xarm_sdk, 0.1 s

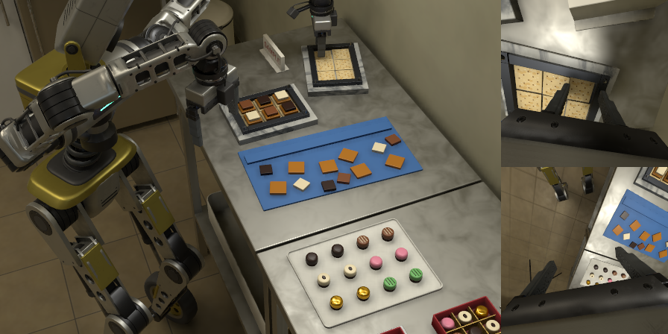R 403 23 315, 0 0 -100, 0 100 0, 110. L 237 698 51, 0 0 -100, -62 79 0, 54. Base. Camera 1203 -876 1329, -45 57 -69, 81 59 -4
right.set_servo_cartesian([402.9, 22.5, 314.8, -180.0, 0.0, 180.0])
right.set_gripper_position(850)
left.set_servo_cartesian([237.1, 698.5, 51.3, -179.9, 0.2, -141.8])
left.set_gripper_position(416)
base.move(0.0, 0.0, 0.0)

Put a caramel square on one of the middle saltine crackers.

right.set_servo_cartesian([403.0, 22.3, 314.8, -180.0, 0.0, 180.0])
left.set_servo_cartesian([258.1, 684.9, 67.3, -179.6, 0.6, -142.8])
left.set_gripper_position(385)
